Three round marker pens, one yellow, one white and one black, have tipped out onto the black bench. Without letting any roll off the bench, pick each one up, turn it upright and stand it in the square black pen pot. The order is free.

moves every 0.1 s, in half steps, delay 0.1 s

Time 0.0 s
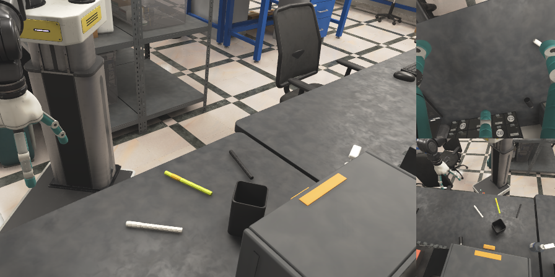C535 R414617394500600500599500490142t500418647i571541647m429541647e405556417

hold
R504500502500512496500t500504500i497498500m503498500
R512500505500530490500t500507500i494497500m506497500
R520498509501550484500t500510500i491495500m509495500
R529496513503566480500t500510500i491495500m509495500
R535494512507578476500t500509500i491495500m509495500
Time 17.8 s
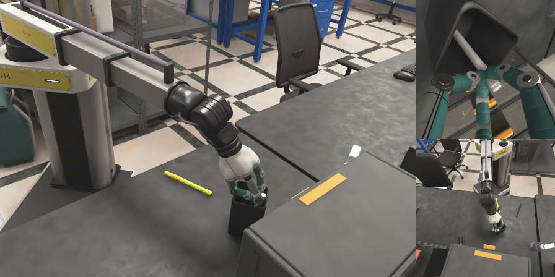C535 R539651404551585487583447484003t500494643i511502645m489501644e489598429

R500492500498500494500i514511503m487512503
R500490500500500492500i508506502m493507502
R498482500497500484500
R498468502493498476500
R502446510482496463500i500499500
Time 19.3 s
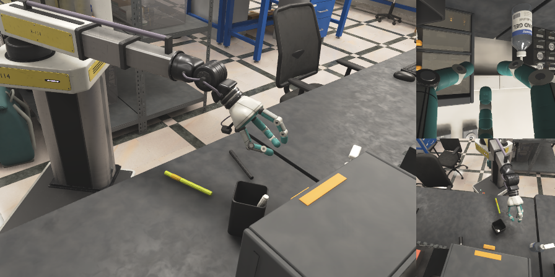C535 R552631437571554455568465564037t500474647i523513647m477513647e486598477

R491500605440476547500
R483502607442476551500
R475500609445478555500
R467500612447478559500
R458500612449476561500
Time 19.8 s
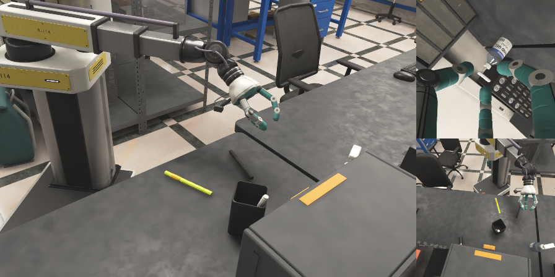C535 R549632464558554439553530579037t500474647i523513647m477513647e489598509

R450500615451476564500
R442500613455476566500
R439502607461478564500
R441502595467480560500
R448500577474484549500
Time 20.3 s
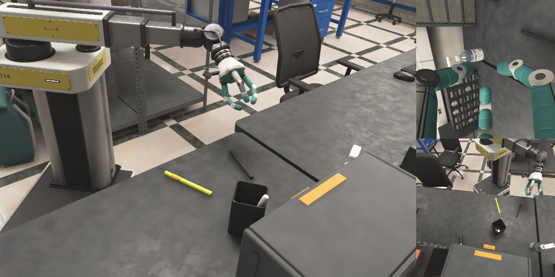C535 R536632492542554427506578562037t500474647i523513647m477513647e485598539

R459500558482488539500
R476502531491492522500
hold
hold
R502500500
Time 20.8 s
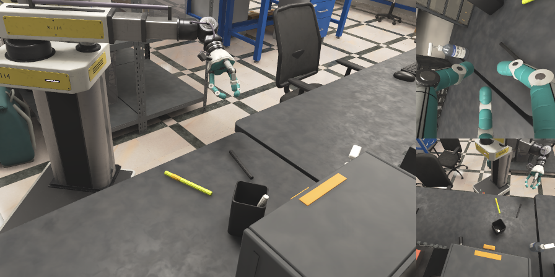C535 R527632504534554423477584549037t500474647i523513647m477513647e481598551

hold
hold
hold
R500506500
R500518500e500518500
R500532500e500532500
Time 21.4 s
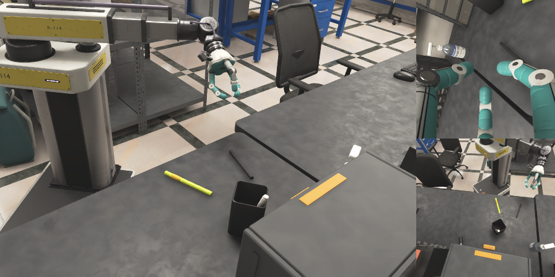C535 R527632504534555423478584550037t500474647i523513647m477513647e481599551

R500544500e500542498
R498556500e502546498
R498562500e502548496
R500560500e502548496
R500554500e502548498
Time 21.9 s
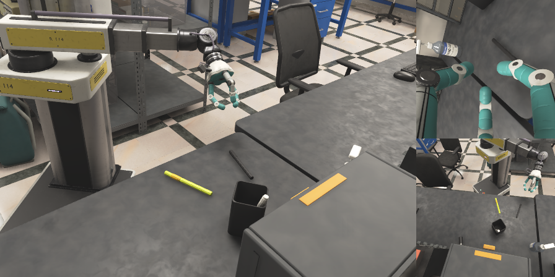C535 R527643504534556424477583551037t500474647i523513647m477513647e481609551

R500554500e502548500
R500552500e502548500
R500554500e502548500
R500554500e502548500
R500552500e500548500
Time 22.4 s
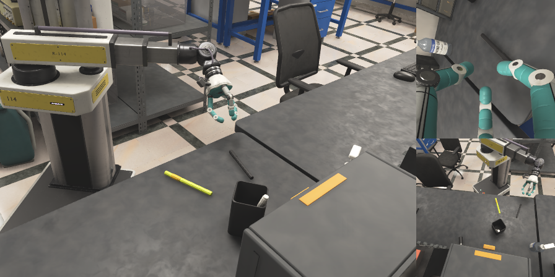C535 R527656504533556424477583551037t500474647i523513647m477513647e481621551

R500552500e502548500
R500554500e500548500
R498550500e500548500
R500540500e498546504
R500526500e500532504
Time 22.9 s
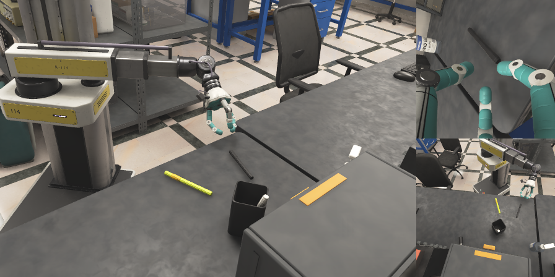C535 R527669504534556424477583551037t500474647i523513647m477513647e481636551

R500510500
hold
hold
hold
R507508484504500502500
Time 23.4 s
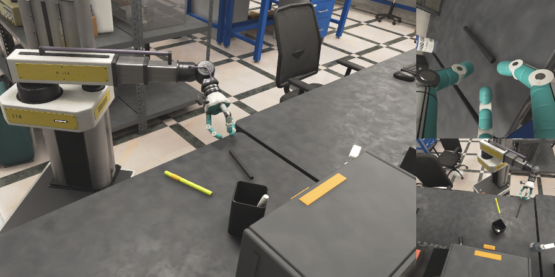C535 R527671504534555423478584550037t500474647i523513647m477513647e481638551

R516516467508500506500
R523524449514500507500
R523530445516500507500
R519530449518500507500
R518528459516500507500
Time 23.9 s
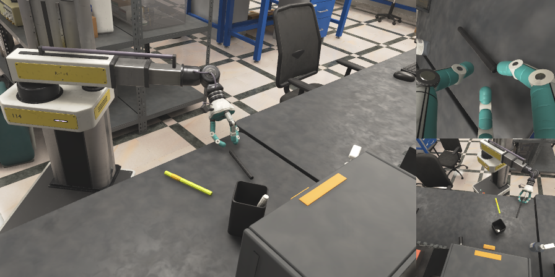C535 R531677494531563429474577558037t500474647i523513647m477513647e488638539

R511522475514500505500
R505518486512500503500
R502512496i500502500
hold
Ri502506502m498506502
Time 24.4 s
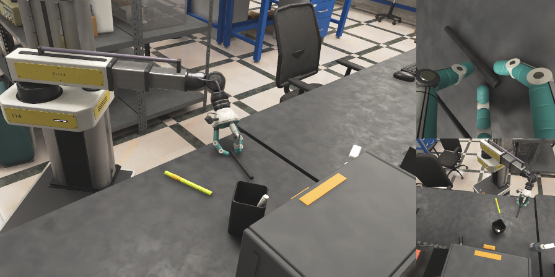C535 R533681490529571436471570565032t500474647i522507645m479507645e491638533

Ri502507502m497507503
Ri503508503m497508503
Rt500504500i498506502m502505502
Rt500505500i496504502m503504502
Rt500505500
Rt500505500i496504502m504503502
Rt500505500i496503502m504503502
Rt500505500i495503501m504503501
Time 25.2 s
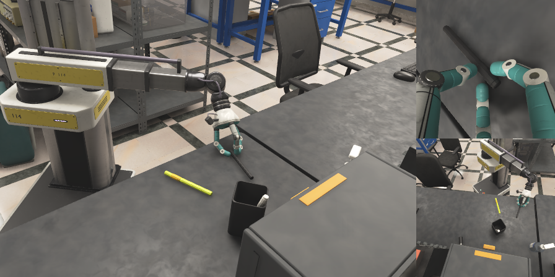C535 R533681490529571436471570565023t500479647i518505645m482505645e491638533

Rt500505500i495503501m505503501
Rt500505500i495502501m505502501
Rt500505500i495502501
Rt500501499i498503500m502503500
R500502498t500507496i491499495m509499495
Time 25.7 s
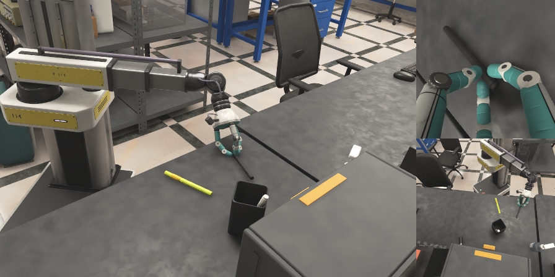C535 R533681490529571436471570565012t500486647i513503647m486504646e491638533

Rt500513493i483494490m517494490
Rt500516491i479492487m521492487
hold
hold
Rt500512493
Rt500511494i479492487m521492487
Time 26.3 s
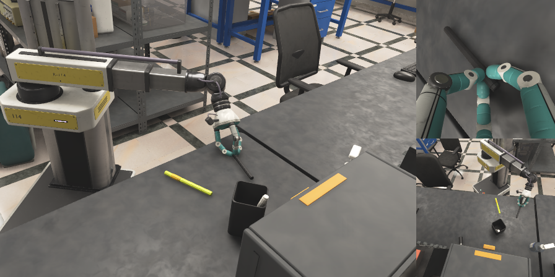C535 R533681490529571436471571565007t500490644i512503645m488503645e491638533

Rt500509496i482495490m518496490
hold
R500502500
R500496500i481496489m519496489e502492498
R500484500e502480498
R500468500i480495488m520496488e502466498
R498454500i479494487m521495488e500458502
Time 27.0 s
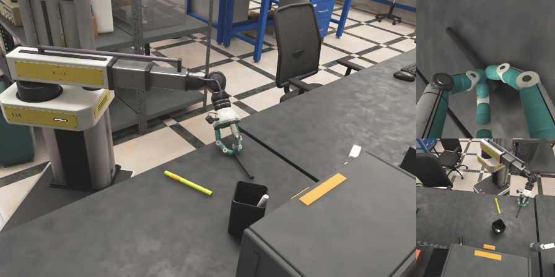C535 R533678490529571436471570565003t500493643i511502645m489502644e491635533

R498444500e498452504
R500438500t500506496m521495487e498452506
R500442502e500452504
R500444500t500506497e500452502
R498444500i478495486m522495487e500452502
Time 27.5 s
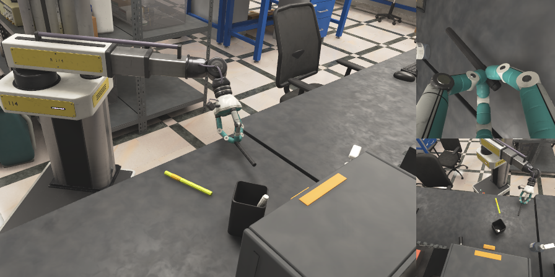C535 R533665490529570435472571564003t500494643i511502645m489502645e490622533

R500446500t500505497e500452500
R500446500e500452502
R500446500t500505497e502452500
R500446500m523496486e500452500
R500446500i477495486e500452500
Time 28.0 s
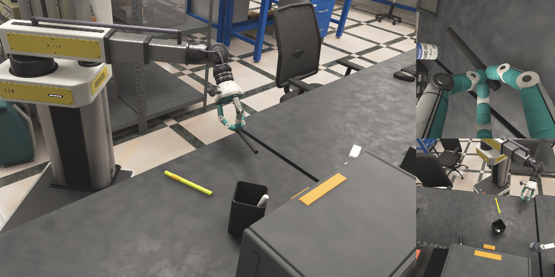C535 R533653490529570435472571564003t500494643i511502645m489502645e490610533

R500446500t500504498e500452500
R498450500i477496486e500452498
R500462500e504456496
R500476500e504472496
hold
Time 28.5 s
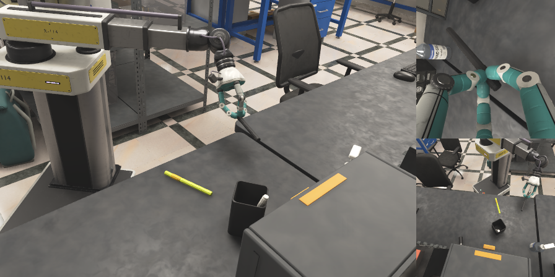C535 R533643490529571436471570565003t500494643i511502645m489502645e491600533

hold
Rt500503499m524497486
hold
hold
R505494476501508488500
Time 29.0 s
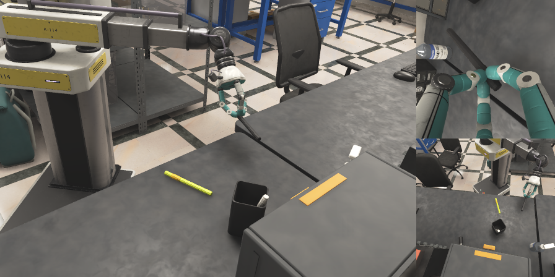C535 R533642490529571436471570565003t500494644i511503645m489503645e491599533

R509486447503514474500
R516478419506522456500t500502499
R519472405509526443500
R519466391517528433500i476496485
R516462385522530425500
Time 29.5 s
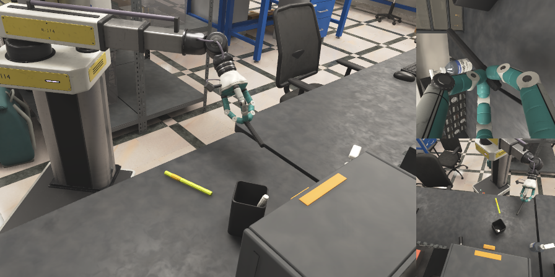C535 R538637470542562434512568572003t500494644i511503645m489503645e487599517

R512458387528528421500t500501499i476497485
R509458395534526422500
R501462404540522424500
R494464412546518426500t500501500m524497485
R488466418551516429500
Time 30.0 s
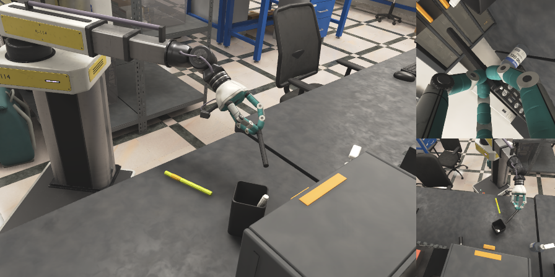C535 R540627444565546440560517578004t500493643i511503645m489503645e477599492

R482468427555514433500i475496484
R477472435557510439500
R473474445557508445500i475497485
R472478453556506453500
R470482461556504457500t500501500i475497484
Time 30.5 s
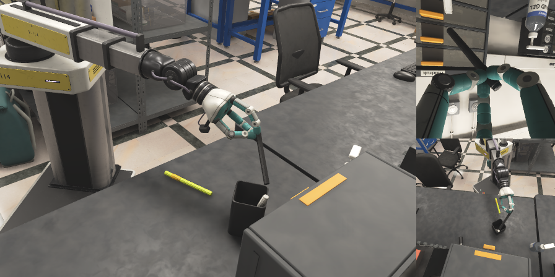C535 R535620429581535453559450563003t500493644i511503645m489503645e464599472

R464484464560502459500t500500499m525498485
R458484466564500461500t500500499
R454484468566500463500t500499500
R455484472564500467500t500500501
R459486480555500475500
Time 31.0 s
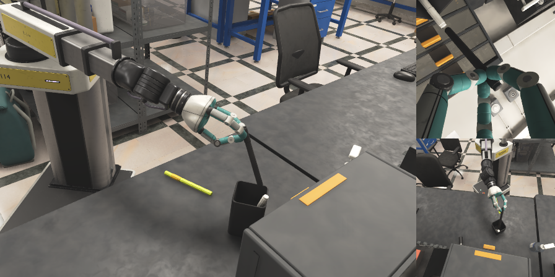C535 R525616421590529467538412527004t500493643i511503645m489503645e453599460

R467490486543498482500t500501500
R480494493525498489500
R492498498512500495500
hold
hold
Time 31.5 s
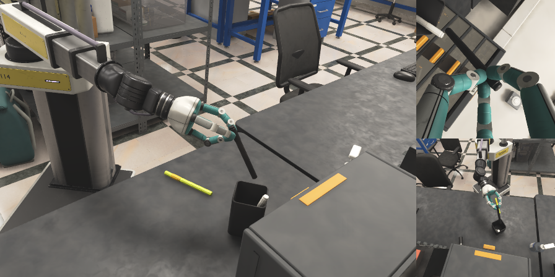C535 R520615419593526475527404502004t500493644i511503645m489503645e445599453

hold
R506510498502500506500
R514522497505500512500
R522536495507502518500
R524544495509502522500
R528550495509502526500
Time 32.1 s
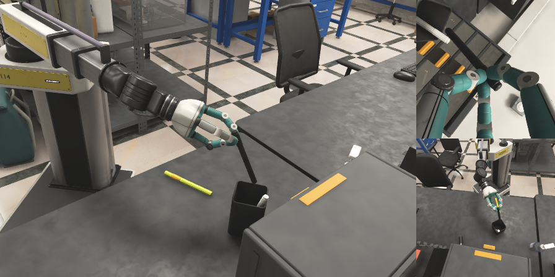C535 R522619418591533475534406500004t500493644i511503645m489503645e449599452

R532554494509500528500
R536556496509500530500
R536558496510500532500
R536558498508500534500
R536558496508500536500
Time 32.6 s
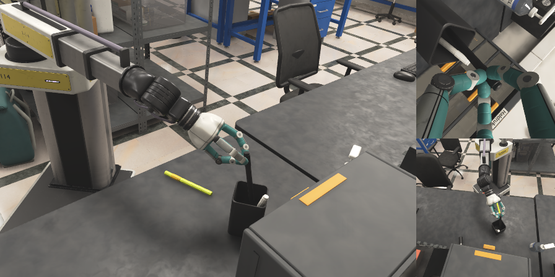C535 R531634417579558479558419492004t500493644i511503645m489503645e466599447

R534556494510500536500
R534552492510500536500
R532544492508500532500
R528536493507500528500
R524526495507500522500
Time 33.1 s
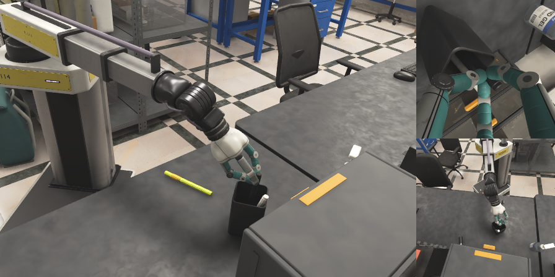C535 R538647416560578483577438487004t500493644i511503645m489503645e482599443

R518518495505500516500
hold
Rm525497485
hold
hold
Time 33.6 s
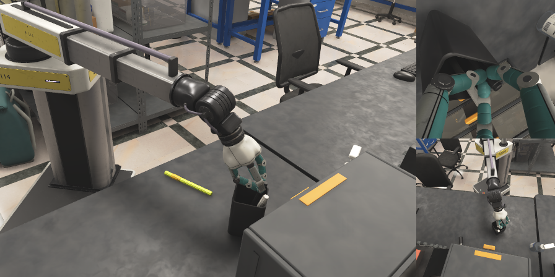C535 R541651415551585486584447485004t500493644i511503645m489503645e491599440

hold
R500498500i488497493m512497493
Ri499500500m501500500
R500496500500500498500t500499500i501500500m499500500
R500494500498500496500i501501500m499501500
R500494500498500494500t500497500
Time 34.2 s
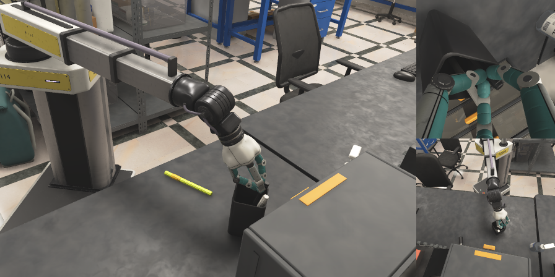C535 R541651415552584486583446485005t500493644i511503645m489503645e490599440

R500490500498500492500t500491502i505505501m495505501
R498480500497500484500t500487502i508507501m492507501
R496466502495502474500t500485502i510508501m489508501
R490446506496508460500i507506501m492506501
R485430511504516450500
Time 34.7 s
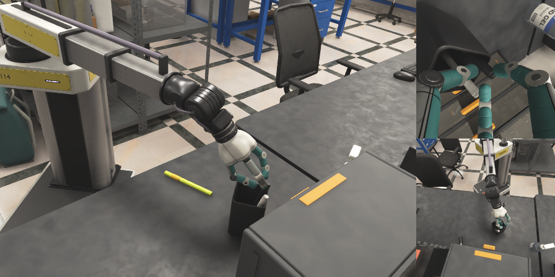C535 R541645415563576483575435486028t500478646i520510646m480510646e485599442

R467434524525534449500m499502501
R454450534550550455500
R444472541566558465500
R444486541573558470500
R444496541577556476500
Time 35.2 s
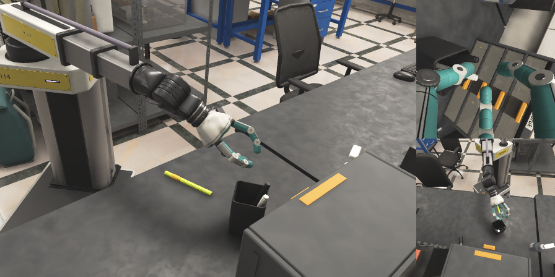C535 R530633423580555476528430434035t500475646i522513646m478513647e462599455

R444500543579556478500
R442502543579556478500
R444504543577558478500
R444506543577558478500
R444506541577558476500
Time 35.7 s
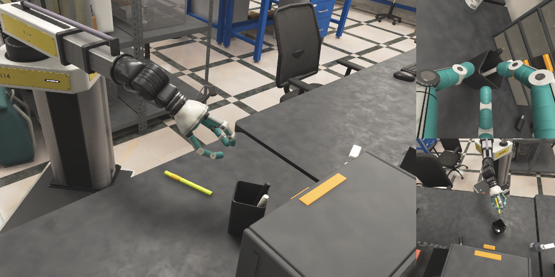C535 R516633434578556474477488403035t500475646i522513646m478513647e449598466

R442504541577558476500
R442504541577558476500
R444502543577558476500
R444502543577560476500
R444504541577560476500
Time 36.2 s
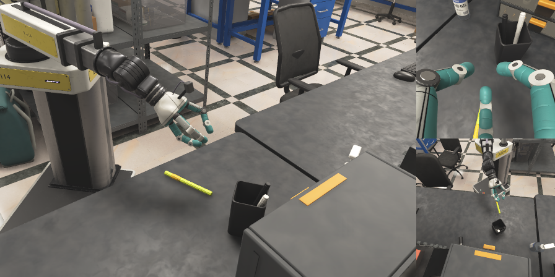C535 R502634445577557473440553441035t500475646i522513646m478513647e435599478

R444504541575558476500
R448504539569554479500
R454504534563550481500
R461502528551542483500
R471502519537532488500
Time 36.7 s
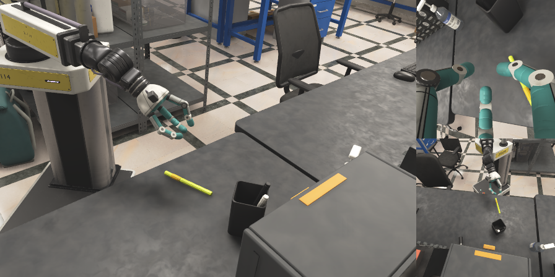C535 R489635454576559471441580509035t500475646i522513646m478513647e424599488

R485500513522518493500
R494500504
hold
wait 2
R500502500
R500512500e502510498
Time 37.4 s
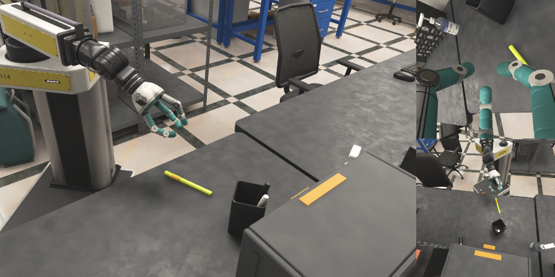C535 R487635455575559471445581521035t500475646i522513646m478513647e422599489

R500526500e502526498
R500542500e502540498
R500552500e502546498
R500562500e506548496
R500560500e506548496
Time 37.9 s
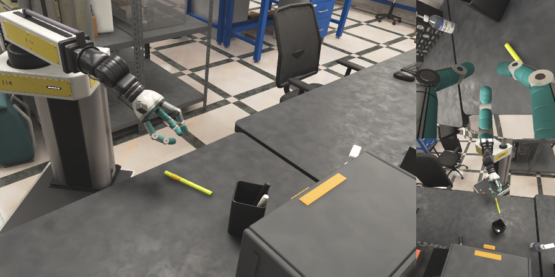C535 R487642455575560471444580521035t500475646i522513646m478513647e422606489

R500558500e504548498
R500554500e502548498
R500554500e502548498
R500554500e502548498
R500554500e500548498
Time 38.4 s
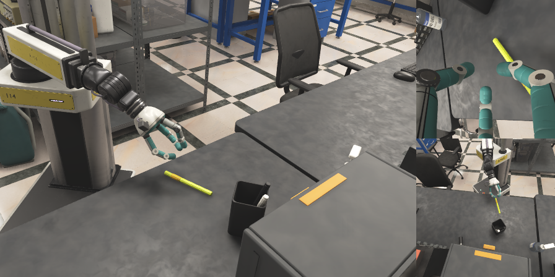C535 R487657455574561471443579522035t500475646i522513646m478513647e422621489

R500554500e500548498
R500552500e500548500
R500550500e500548500
R500542500e496548500
R500528500e496534500
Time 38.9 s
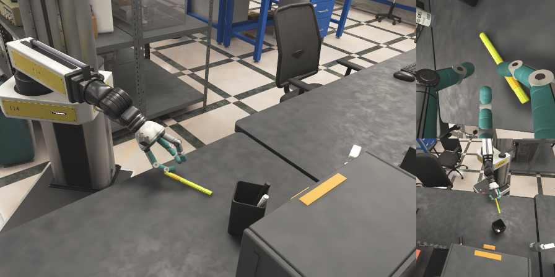C535 R487669455575560471444580521035t500475646i522513646m478513647e422633489

R498512500
hold
hold
hold
R500502500
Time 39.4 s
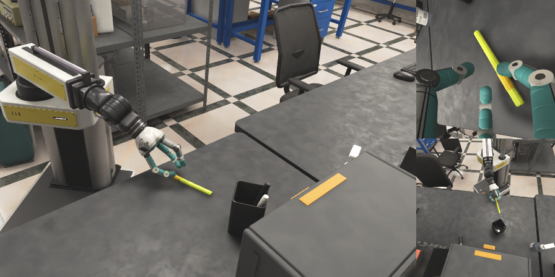C535 R487672455575559471445580521035t500475646i522513646m478513647e422635489

R496508504502502504500
R490516508504506510500
R483524513507508516500
R481530515509510520500
R481532513509510520500
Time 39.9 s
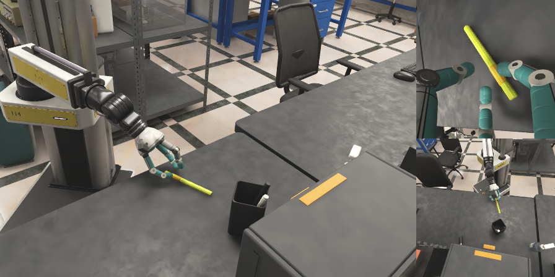C535 R485675457569566470440575526035t500475646i522513646m478513647e422635491

R484528509507510518500
R488522505507506514500
R494516504504502510500
R496512502502500508500
Ri501505501m499505501
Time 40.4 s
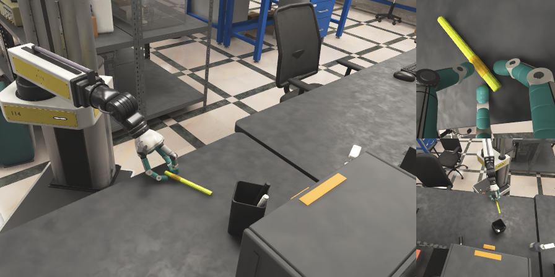C535 R481681459559575470433566533032t500475646i522507645m478507645e425635492

Ri502506502m498507502
Ri502508503m499511503
Ri503509503m498512503
Rt500503500i497507502m503507502
Rt500504500i496505502m504505502
Rt500504500
Rt500504501i495505502m505505502
Rt500504501i495505502m505505502
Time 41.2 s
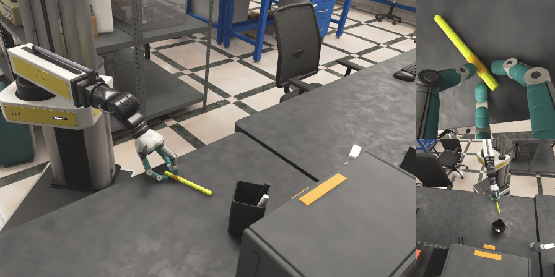C535 R481682459558576470432565534025t500478646i520504645m481504645e425635493

Rt500505500i495504501m505504501
Rt500506499i495504501m505504501
Rt500506499i495503501m505503501
Rt500501500
Rt500503499i497503500m503503500
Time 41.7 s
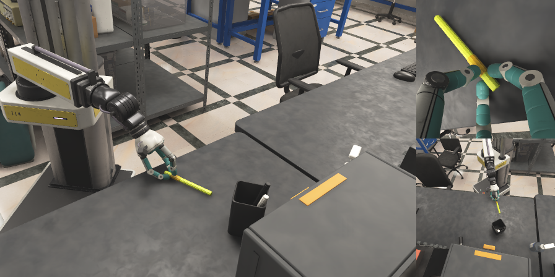C535 R481682459558576470432565534014t500484647i514503646m486503646e425635492

Rt500510495i489498495m511498495
Rt500517491i482494489m518494489
Rt500518491i480493488m520493488
Rt500516492
Rt500514493i481492488
Rt500509495i484495491m514498493
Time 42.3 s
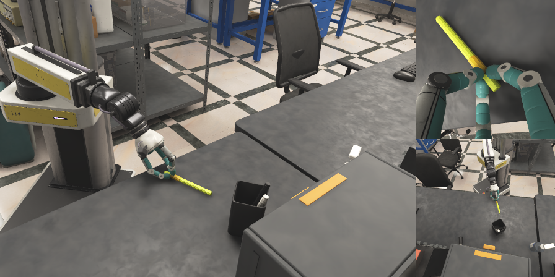C535 R481681459559575470433566533006t500489645i511501644m489501644e425635493

Rt500507496i488498494m512499494
Rt500505498i491500496m509501496
R502498500e502494498
R502486500t500501500i495503499m504503499e502482498
R502468498i496503499m504503499e502466498
R500452498i495500498m505501498e498456498
R500442500t500500499m506500498e494450500
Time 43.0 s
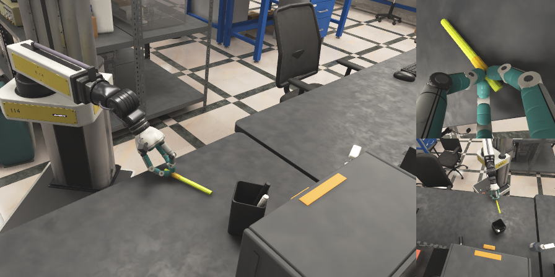C535 R481676459558576471432565533006t500490644i511504645m489503644e425629492

R500438500t500501499i493498497m507499497e492452504
R498438500t500503499i491498496m509498497e492452504
R500444500502500502500t500504499i490497496m510498496e496452500
R500444500t500504499i489496495m511497495e498452500
R500446500i488496494m512497494e500452500
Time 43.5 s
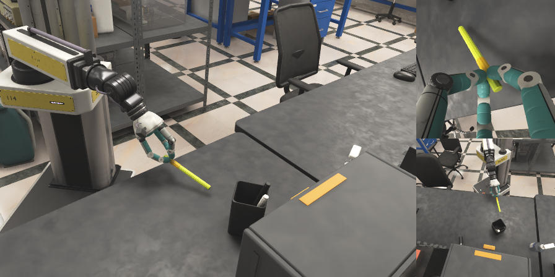C535 R481664459560575470433567533004t500493643i511504645m489503645e425619493

R500444500t500503498i487496493m513496493e498452502
R500446500t500499500i492499496m508499496e500452502
R500446500t500494503i498503500m502503500e500452502
R500444500e498452502
R500446500t500499500i494500497m506500497e500452502
